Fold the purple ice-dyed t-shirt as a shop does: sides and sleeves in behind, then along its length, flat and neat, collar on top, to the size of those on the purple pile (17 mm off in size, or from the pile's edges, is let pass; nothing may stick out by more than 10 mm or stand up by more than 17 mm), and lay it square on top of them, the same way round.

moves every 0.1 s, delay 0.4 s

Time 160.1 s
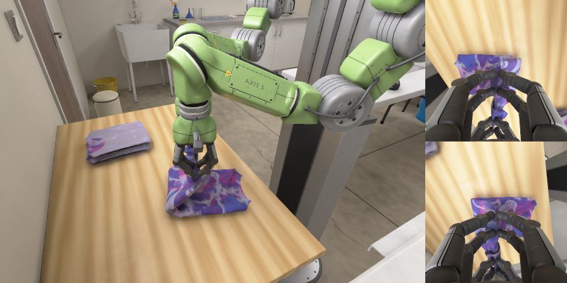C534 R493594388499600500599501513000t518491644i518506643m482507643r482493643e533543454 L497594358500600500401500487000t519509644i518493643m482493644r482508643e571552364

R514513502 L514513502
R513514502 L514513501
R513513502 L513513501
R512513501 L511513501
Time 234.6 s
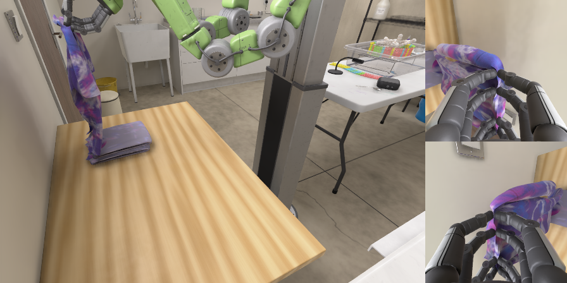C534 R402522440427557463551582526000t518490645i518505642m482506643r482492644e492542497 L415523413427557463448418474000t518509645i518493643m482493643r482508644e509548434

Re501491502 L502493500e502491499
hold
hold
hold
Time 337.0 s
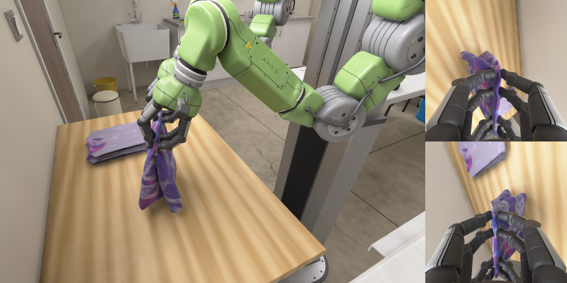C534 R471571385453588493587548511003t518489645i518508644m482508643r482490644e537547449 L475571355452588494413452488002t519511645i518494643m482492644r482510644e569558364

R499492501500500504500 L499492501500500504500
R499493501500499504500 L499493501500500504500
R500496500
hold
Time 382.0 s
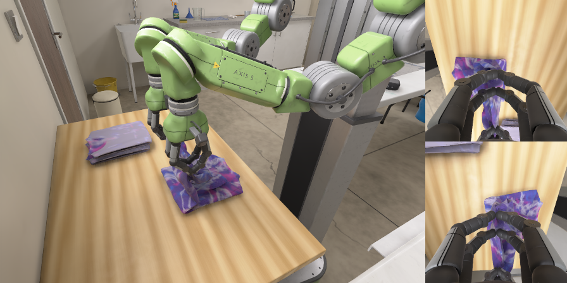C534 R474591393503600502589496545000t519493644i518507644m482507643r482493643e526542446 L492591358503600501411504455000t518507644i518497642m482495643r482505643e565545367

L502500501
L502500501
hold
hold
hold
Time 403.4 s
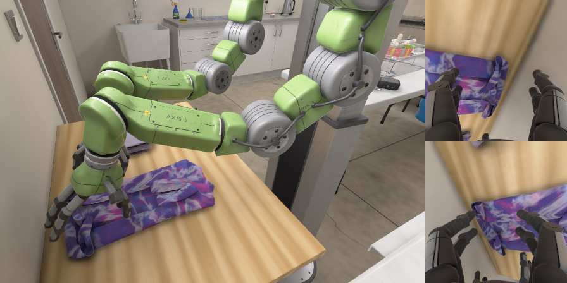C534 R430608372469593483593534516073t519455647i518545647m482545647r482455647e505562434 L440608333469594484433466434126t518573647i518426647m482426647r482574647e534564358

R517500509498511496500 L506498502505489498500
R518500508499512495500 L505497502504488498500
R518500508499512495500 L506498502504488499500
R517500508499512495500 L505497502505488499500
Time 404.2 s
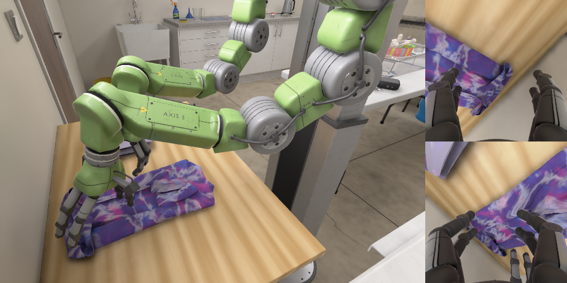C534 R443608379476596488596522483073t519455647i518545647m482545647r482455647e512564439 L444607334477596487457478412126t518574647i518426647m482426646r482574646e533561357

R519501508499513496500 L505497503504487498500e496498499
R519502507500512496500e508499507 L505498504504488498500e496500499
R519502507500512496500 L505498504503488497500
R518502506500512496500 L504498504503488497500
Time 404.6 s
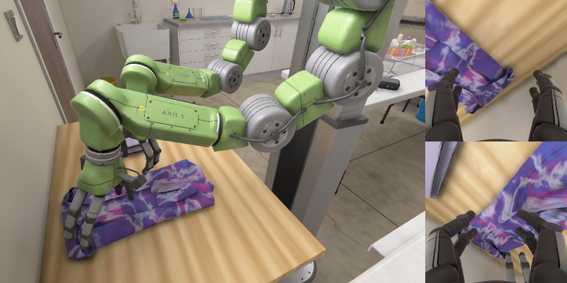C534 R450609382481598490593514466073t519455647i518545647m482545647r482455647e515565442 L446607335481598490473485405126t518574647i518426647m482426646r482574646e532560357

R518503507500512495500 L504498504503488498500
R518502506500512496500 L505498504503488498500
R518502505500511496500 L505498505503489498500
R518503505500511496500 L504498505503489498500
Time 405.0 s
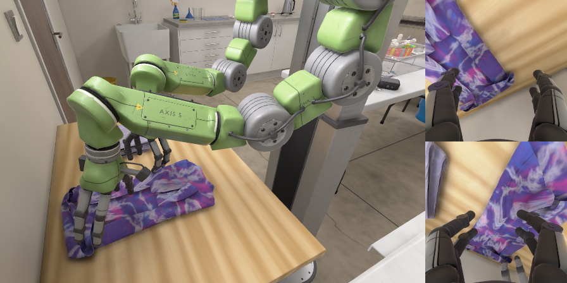C534 R458609385485599492586509450073t519455647i518545647m482545647r482455647e518565445 L448606336486599492490491401126t518574647i518426647m482426646r482574646e531559357

R517503505500511497500 L503498504502489498500
R517503505501511497500 L503498504502489498500
R516502504501510497500 L503498505502490498500
R515503503501509497500 L503499505502491498500
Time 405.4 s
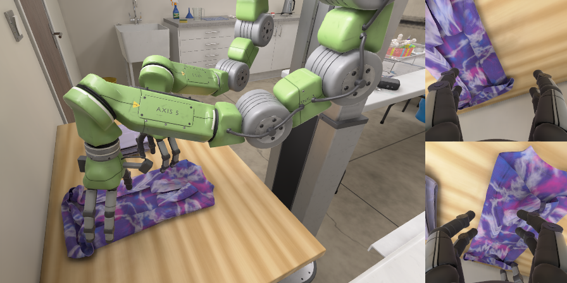C534 R465611388490599495577504436073t519455647i518545647m482545647r482455647e521566448 L450606338490599495507495400126t518574647i518426647m482426646r482574646e531557357

R515503503500509497500 L503498505502491498500
R515503503500509497500 L503498505502491497500
R514503503501508498500 L503498505501492498500
R512503502501507498500 L502499505501493498500
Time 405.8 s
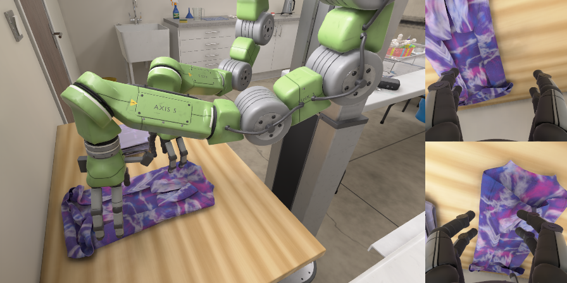C534 R472612390493600497566502425073t519455647i518545647m482545647r482455647e524566450 L451605340493600497523498403126t518574647i518426647m482426646r482574646e530556357

R512502501501507498500 L502499505501493498500
R511502501500507498500 L501498505501494499500
R510503500500506498500 L501499504501494499500
R509504500501504499500 L501499504501495499500
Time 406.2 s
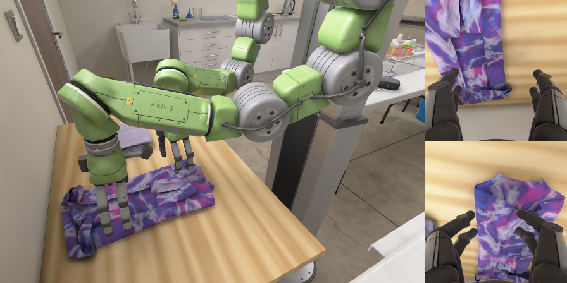C534 R478613391496600498556501417073t519455647i518545647m482545647r482455647e526567452 L452605342497600498535499406126t518574647i518426647m482426646r482574646e529554357

R506503500501502499500 L501499503
R503504500
R501505500
R500506501
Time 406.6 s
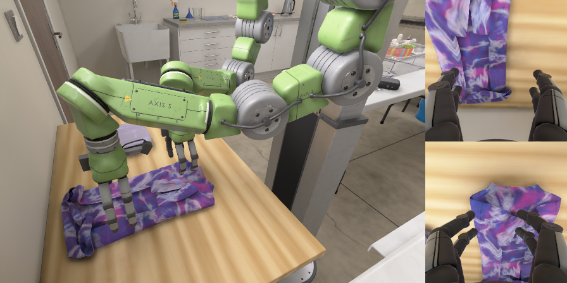C534 R482615391499600499547500412073t519455647i518545647m482545647r482455647e527567453 L452605344499600499543500410126t518574647i518426647m482426646r482574646e528553357

R500506501
R501507500
R501507500
R501508501
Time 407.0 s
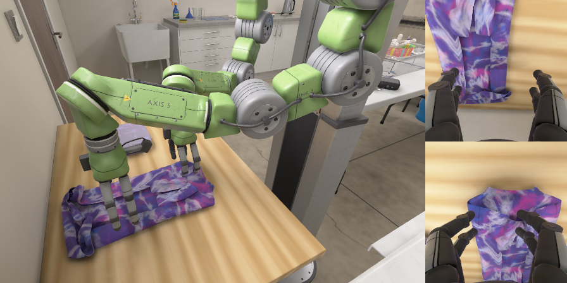C534 R484616391500600500546500411073t519455647i518545647m482545647r482455647e527568453 L452605344500600500545500411126t518574647i518426647m482426646r482574646e528552357

R501507501
R501508500
R501507500
R500507500
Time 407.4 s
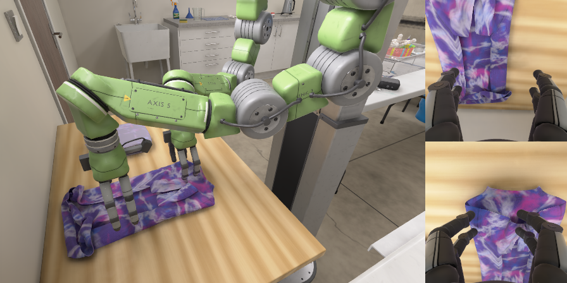C534 R483620391500600500546500411073t519455647i518545647m482545647r482455647e527569454 L452604344500600500545500411126t518574647i518426647m482426646r482574646e528552357

R500507501
R501506501
R501505500
R501504500
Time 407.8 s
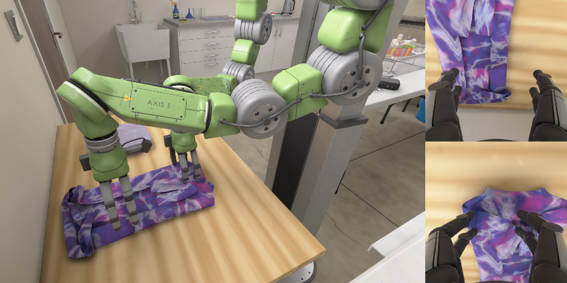C534 R483623391500600500546500411073t519455647i518545647m482545647r482455647e527570454 L452604344500600500545500411126t518574647i518426647m482426646r482574646e528552357

R501503501
hold
hold
hold
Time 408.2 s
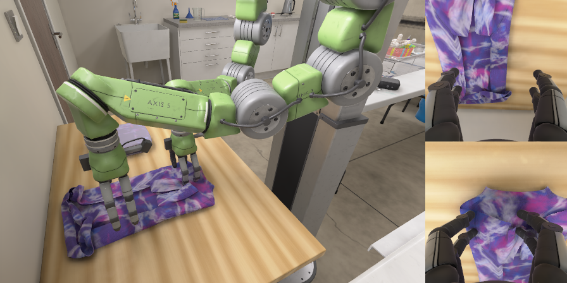C534 R483625391500600500546500411073t519455647i518545647m482545647r482455647e527570454 L452604344500600500545500411126t518574647i518426647m482426646r482574646e528552357

R503501502t500499500 L501500502
R505501503 L502501504
R507502504r500499500 L503501505
R508502505 L503502506
R510501505 L503502506
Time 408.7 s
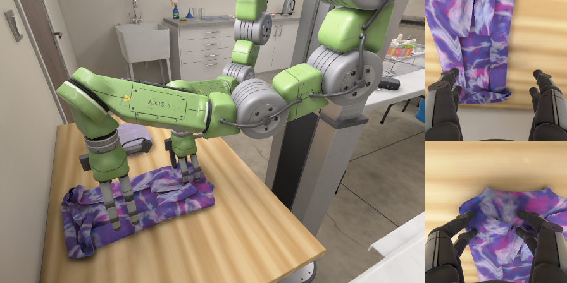C534 R483626391500600500546500411073t519455647i518545647m482545647r482455647e527571454 L452604344500600500545500411126t518574647i518426647m482426646r482574646e528552357

R510501505m500501500 L503503507
R510502506 L503502507
R510501506 L503503507
R511501506t499500500 L503503508
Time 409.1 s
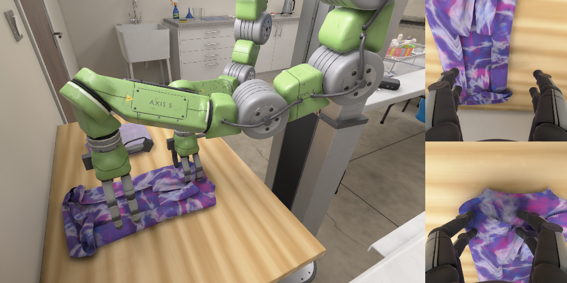C534 R485626392500600500546500411074t519455647i518545647m482545647r482455646e528571456 L453605346500600500545500411126t518574647i518426647m482426646r482574646e529553358

R512502506 L504503509
R512501506 L504503509
R513501507m500500499r500501501 L504503508
R513501507 L503503508
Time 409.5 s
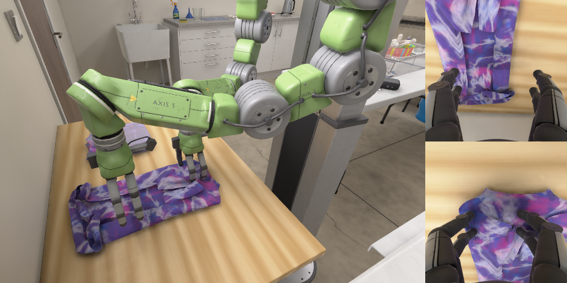C534 R489626394499600500546500411074t519455647i518545647m482546647r482454646e530571459 L454607349500600500545500411126t518574647i518426647m482426646r482574646e530553359

R513501507t501500500m500499500 L503503509
R513502507r500501500 L504504510
R513502506 L504504509
R513502507 L504503509
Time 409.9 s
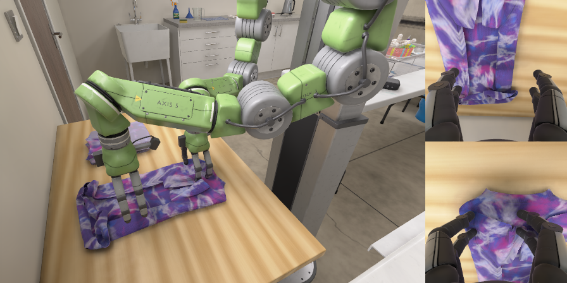C534 R493626396499600500546500411074t518455647i518545647m482546646r482454646e532570462 L455608352500600500545500411126t518574647i518426647m482426646r482574646e531554360

R513501507t500501499 L504503509
R513501507 L503503509
R513502507 L503503508
R512501506 L504503508
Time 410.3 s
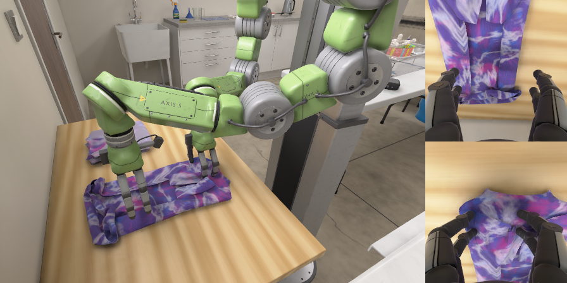C534 R498626398499600500546500411074t518455647i518545647m482545646r482455647e534570466 L456610356500600500545500411126t518574647i518426647m482426646r482574646e533555361

R512501506t500499501 L504503508
R512502506 L503503508
R511501506 L503503508
R510501505 L504503507
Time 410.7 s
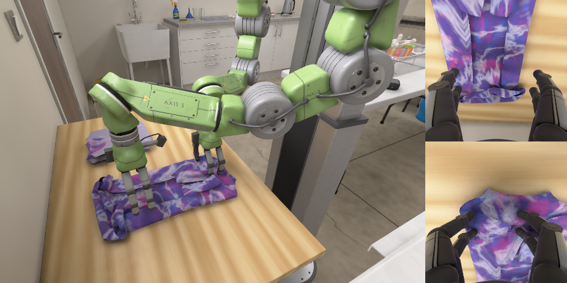C534 R502626401499600500546500411073t518456646i518545647m482545646r482455647e535570470 L457611359500600500545500411126t518574647i518426647m482426646r482574646e534556362

R510502505m500500501 L503502507
R510502505r500499500 L503502506
R510501505 L503502506
R509502505 L503502505
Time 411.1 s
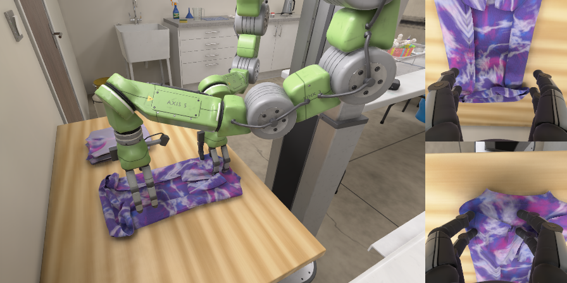C534 R506626403499600500546500411074t518455647i518545647m482545646r482455647e536569474 L458613363500600500545500411126t518574647i518426647m482426646r482574646e535556363

R507502504 L502501504
L502501502
hold
Rr500501501
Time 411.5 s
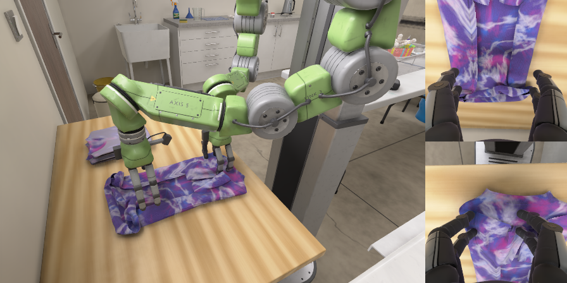C534 R509626404499600500546500411074t518455647i518545647m482545647r482455646e536569477 L459614365500600500545500411126t518574647i518426647m482426646r482574646e536557363

hold
Rm500501500
Rr500501500
R502502501
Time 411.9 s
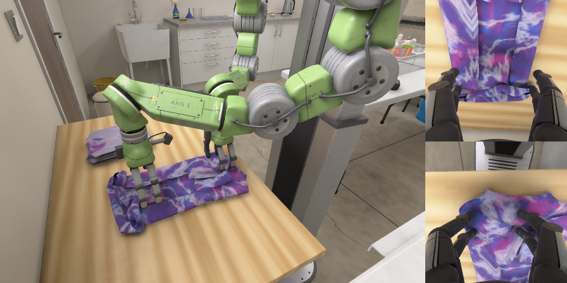C534 R511626405500600500546500411074t518455647i518545647m482545647r482454647e536568478 L459615366500600500545500411126t518574647i518426647m482426646r482574646e536557364

hold
Rm500500499
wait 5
Rm500500501
hold
Rt500501499
hold
hold
hold
hold
Rt500499501r500501501
hold
hold
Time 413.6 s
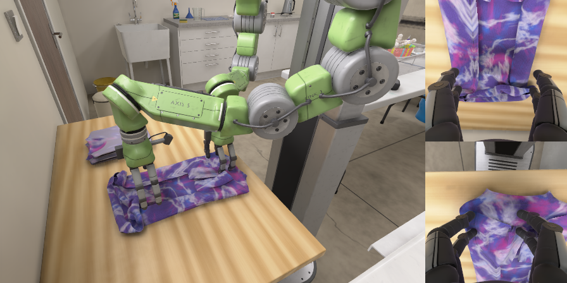C534 R511626405499600500546500411074t518455647i518545647m482545647r482455647e536568478 L459615366500600500545500411126t518574647i518426647m482426646r482574646e536557364

Rr500502500 L501500501
L502503503
L504507504
L504511505
L503513504
L501513503
L500512502
L497511500
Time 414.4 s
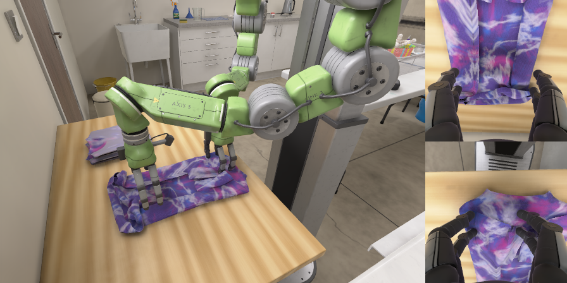C534 R511626405499600500546500411074t518455647i518545647m482545647r482455647e536568478 L460617367500600500545500411126t518574647i518426647m482426646r482574646e537557364

Rr500501500 L495509498
L493505496
L492503495
L490500495
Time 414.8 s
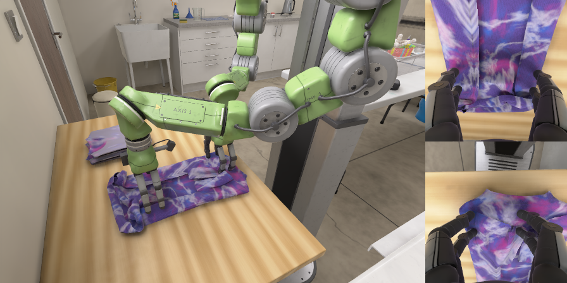C534 R511626405499600500546500411074t518455647i518545647m482545647r482455647e536568478 L460622368500600500545500411126t518574647i518426647m482426646r482574646e537559364

Rm500499500 L490500495
L490499495
L490499495
Rr500501501 L490499495
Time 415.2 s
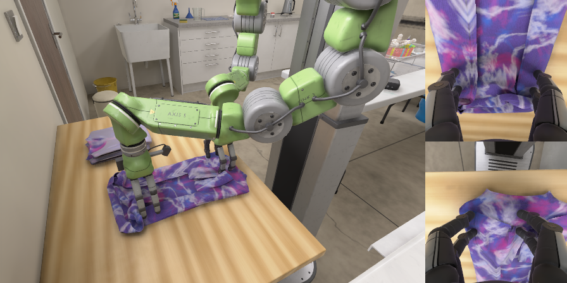C534 R511626405500600500546500411074t518455647i518545647m482545647r482455646e536568478 L457625367500600500545500411126t518574647i518426647m482426646r482574646e534559364

L491500495
L490499495
L491499495
L490499495
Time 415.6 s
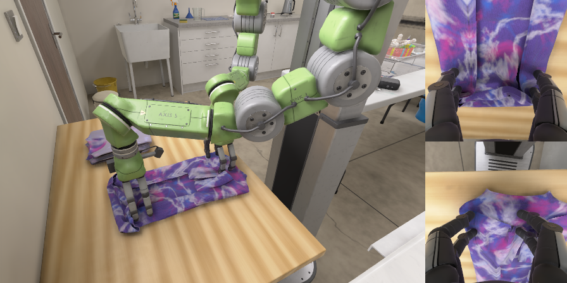C534 R511626405500600500546500411074t518455647i518545647m482545647r482455646e536568478 L452625365500600500545500411126t518574647i518426647m482426646r482574646e530558363

L490499495
Rt500500499 L490499495
L490499494
Rr500501500 L490499494
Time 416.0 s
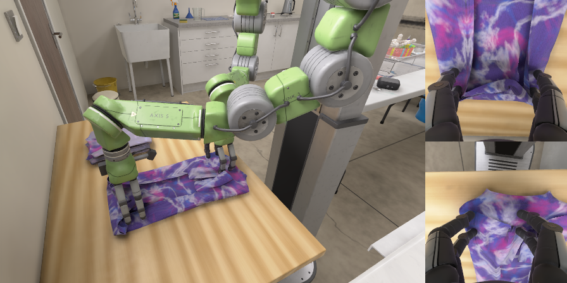C534 R511626405499600500546500411074t518455647i518545647m482545647r482455647e536568478 L448625362500600500545500411126t518574647i518426647m482426646r482574646e525557363

L490499495
Rt500500501m500500501 L490499495
L491500495
L490499495
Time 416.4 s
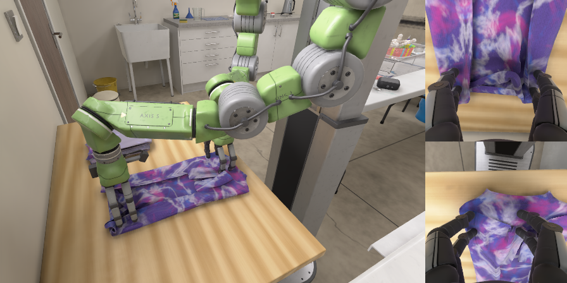C534 R511626405499600500546500411074t518455646i518545647m482545647r482455647e536568478 L443625360500600500545500411126t518574647i518426647m482426646r482574646e521556362

L490499495
L490499495
Rm500500499 L491500494
L490499494
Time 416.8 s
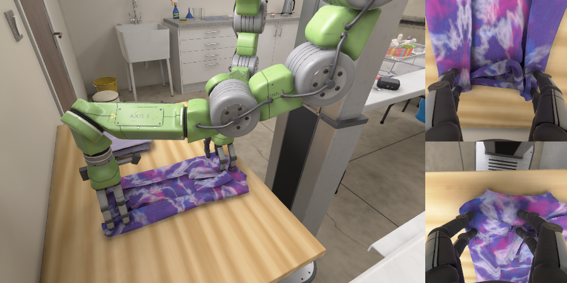C534 R511626405499600500546500411074t518455647i518545647m482545647r482455647e536568478 L439625358500600500545500411126t518574647i518426647m482426646r482574646e516554361

L490499495
L490499496
L491499496
L492498495
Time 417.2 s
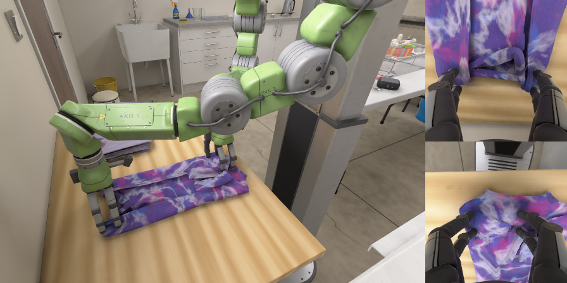C534 R511626405500600500546500411073t518455647i518545647m482545647r482455647e536568478 L434625355500600500545500411126t518574647i518426647m482426646r482574646e511552360

L493498495
Rm500500501 L493496496
L494494497
L496491498
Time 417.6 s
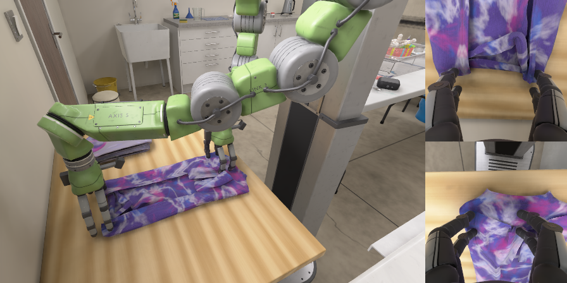C534 R511626405499600500546500411073t518455647i518545647m482545646r482455647e536568478 L430625353500600500545500411126t518574647i518426647m482426646r482574646e507550359

L498489498
L500487499
L502485501
Rt500499499 L505484503
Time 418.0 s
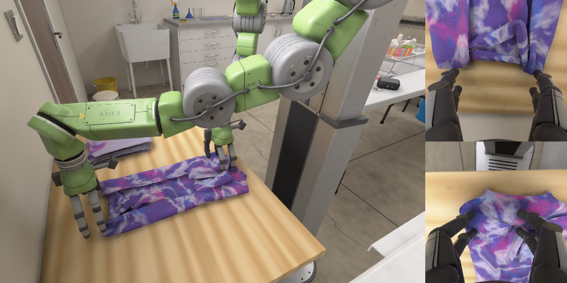C534 R511626405499600500546500411073t518455647i518545647m482545647r482455647e536568478 L427623352500600500545500411126t518574647i518426647m482426646r482574646e503547358

L508484504
L511485504
L512486505
L512488506
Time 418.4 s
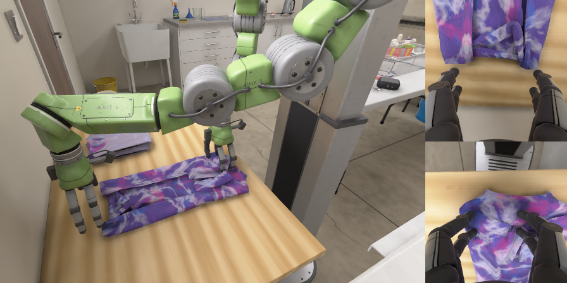C534 R511626405500600500546500411073t518455647i518545647m482545647r482455647e536568478 L427617352500600500545500411126t518574647i518426647m482426646r482574646e503546358

Rt500500501 L512492506e510505503
L512495505e509506503
L510497505
L506497503
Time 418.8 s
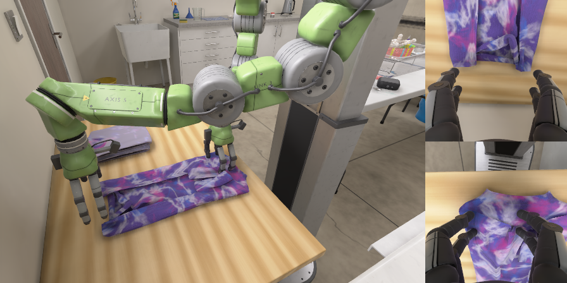C534 R511626405500600500546500411074t518454646i518545647m482545647r482455647e536568478 L431611354499600500545500411126t518574647i518426647m482426646r482574646e508546359

hold
hold
Rm500499500 L501500500
hold
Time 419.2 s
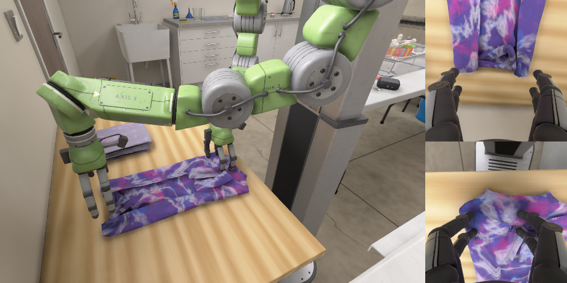C534 R511626405499600500546500411074t518455647i518545647m482545647r482455647e536568478 L435609356499600500545500411126t518574647i518426647m482426646r482574646e512548360

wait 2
L501500499
hold
L501500500
hold
Rm500500499
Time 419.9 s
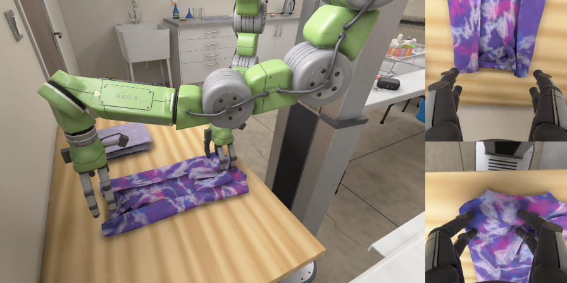C534 R511626405499600500546500411074t518455647i518545647m482545647r482455647e536568478 L435609356500600500545500411126t518574647i518426647m482426646r482574646e512548360

hold
Rt500501500
hold
Rm500500501
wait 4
Rt500499500 L503499501t500494500i500505500m500506500r500494500
L505499502t500489500i500511500m500511500r500488500
L507500503t500489500i500511500m500512500r500488500
L508500503t500491500i500510500m500511500r500488500
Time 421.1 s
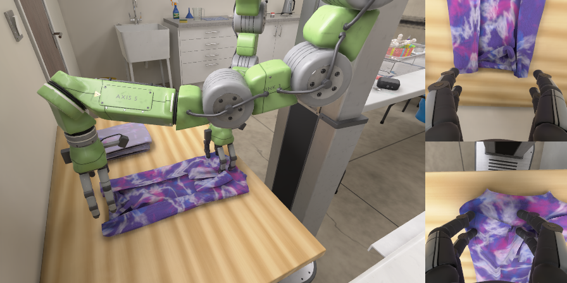C534 R511626405499600500546500411073t518455647i518545647m482545647r482455647e536568478 L435610356500600500545500411126t518574647i518426647m482426646r482574646e512548360

L509500503t500494500i500510500m500511500r500488500
L509499504t500494500i500511500m500511500r500488500
L509500504t500495500i500510500m500511500r500488500
Rr500500501 L510501504t500494500i500510500m500511500r500488500
